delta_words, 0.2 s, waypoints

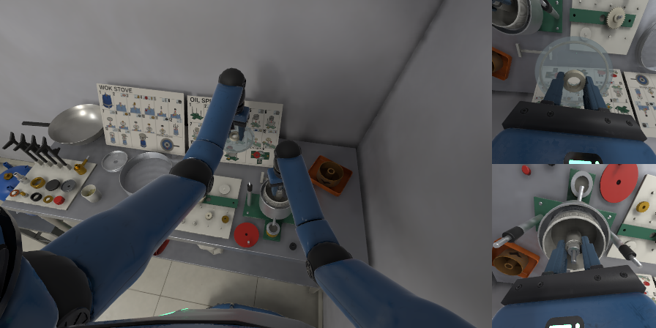R 123 781 444, 0 100 0, -98 0 -19, 30. L -40 650 600, 0 100 0, -96 0 27, 38. Base. Camera 951, 0 81 58, 100 0 0

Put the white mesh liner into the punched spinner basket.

R down 21 tipaway 0 close 30 L up 1 close 38 B500500500
